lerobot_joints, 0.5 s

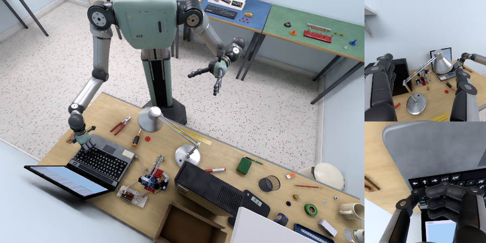R joints 12 18 16 80 -32 -75 -41, 580 -475 47, 29 -19 -94, 56 83 0, 0, tips 0 0 145, 23 11 108, 0 12 108, -23 11 108. L joints -6 38 39 136 -63 12 152, 482 246 494, 67 -73 -7, -74 -66 -13, 126, tips 0 76 145, 23 -74 147, 0 -74 147, -23 -74 147. Torso joints 822. Base. Camera 997 87 1073, -48 7 -88, 9 100 3
{"right_j1.pos": 12.2, "right_j2.pos": 18.0, "right_j3.pos": 16.1, "right_j4.pos": 80.1, "right_j5.pos": -32.2, "right_j6.pos": -75.0, "right_j7.pos": -41.0, "right_grip.pos": 0, "right_thumb_x.pos": 0.0, "right_thumb_y.pos": -0.4, "right_thumb_z.pos": 144.6, "right_index_x.pos": 23.0, "right_index_y.pos": 10.9, "right_index_z.pos": 108.1, "right_middle_x.pos": 0.0, "right_middle_y.pos": 11.5, "right_middle_z.pos": 108.3, "right_ring_x.pos": -23.0, "right_ring_y.pos": 11.1, "right_ring_z.pos": 108.4, "left_j1.pos": -5.7, "left_j2.pos": 38.2, "left_j3.pos": 38.9, "left_j4.pos": 135.6, "left_j5.pos": -63.4, "left_j6.pos": 11.5, "left_j7.pos": 151.7, "left_grip.pos": 100, "left_thumb_x.pos": 0.0, "left_thumb_y.pos": 75.8, "left_thumb_z.pos": 144.9, "left_index_x.pos": 23.0, "left_index_y.pos": -74.1, "left_index_z.pos": 146.5, "left_middle_x.pos": 0.0, "left_middle_y.pos": -74.1, "left_middle_z.pos": 146.5, "left_ring_x.pos": -23.0, "left_ring_y.pos": -74.1, "left_ring_z.pos": 146.5, "t1.pos": 822.2, "forward.pos": 0.0, "left.pos": 0.0, "turn_left.pos": 0.0}

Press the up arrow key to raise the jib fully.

{"right_j1.pos": 12.2, "right_j2.pos": 18.0, "right_j3.pos": 16.1, "right_j4.pos": 80.0, "right_j5.pos": -32.2, "right_j6.pos": -75.0, "right_j7.pos": -41.0, "right_grip.pos": 0, "right_thumb_x.pos": 0.0, "right_thumb_y.pos": -1.2, "right_thumb_z.pos": 145.5, "right_index_x.pos": 23.0, "right_index_y.pos": 11.0, "right_index_z.pos": 108.0, "right_middle_x.pos": 0.0, "right_middle_y.pos": 12.1, "right_middle_z.pos": 108.8, "right_ring_x.pos": -23.0, "right_ring_y.pos": 10.7, "right_ring_z.pos": 107.9, "left_j1.pos": -5.7, "left_j2.pos": 38.2, "left_j3.pos": 38.9, "left_j4.pos": 135.6, "left_j5.pos": -63.4, "left_j6.pos": 11.5, "left_j7.pos": 151.7, "left_grip.pos": 100, "left_thumb_x.pos": 0.0, "left_thumb_y.pos": 75.8, "left_thumb_z.pos": 144.8, "left_index_x.pos": 23.0, "left_index_y.pos": -74.1, "left_index_z.pos": 146.5, "left_middle_x.pos": 0.0, "left_middle_y.pos": -74.1, "left_middle_z.pos": 146.5, "left_ring_x.pos": -23.0, "left_ring_y.pos": -74.1, "left_ring_z.pos": 146.5, "t1.pos": 822.1, "forward.pos": 0.0, "left.pos": -0.1, "turn_left.pos": 0.0}
